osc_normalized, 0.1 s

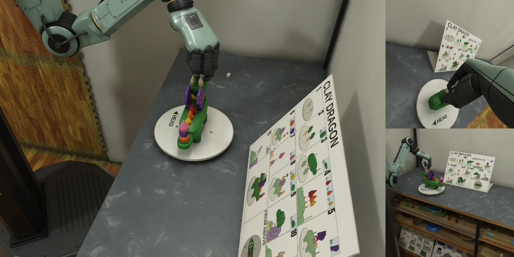R 534 -274 181, 0 -1 -100, 20 -98 1, 8, tips 19 37 149, 21 75 150, 8 54 86, -13 48 79. Base. Camera 251 -992 715, 24 68 -69, 94 -34 -1

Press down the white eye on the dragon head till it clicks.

[0.000, 0.000, 0.004, 0.000, 0.000, 0.000, 0.86, 0.000, 0.000, 0.000, 0.000, 0.000, 0.000, 0.000, 0.000, 0.000, 0.000, 0.000, 0.000, 0.000, 0.000, 0.000]
